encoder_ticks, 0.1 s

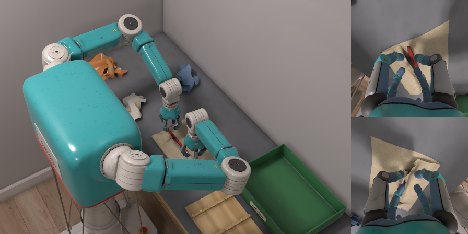R joints 68 43 -77 112 -107 82 108, 380 -136 64, 0 1 -100, -91 42 1, 33, tips 0 -23 124, 23 0 123, 0 23 123, -23 0 123. L joints 88 27 -96 100 -95 66 115, 384 38 65, 0 -2 -100, 91 41 -1, 32, tips 0 23 123, 23 0 123, 0 -23 123, -23 0 123. Torso joints 431. Base. Camera -270 -937 1484, 37 53 -76, 83 -55 2
2818,2542,1171,3326,834,2978,3273,33,0,-23,124,23,0,123,0,23,123,-23,0,123,3054,2359,954,3187,971,2798,3358,32,0,23,123,23,0,123,0,-23,123,-23,0,123,431,0,0,2048

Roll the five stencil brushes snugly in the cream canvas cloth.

2831,2556,1169,3292,851,2965,3134,33,0,-23,124,24,0,123,0,23,124,-23,0,123,3054,2376,959,3156,994,2800,3210,32,0,23,124,23,0,123,0,-23,124,-23,0,124,431,0,0,2048
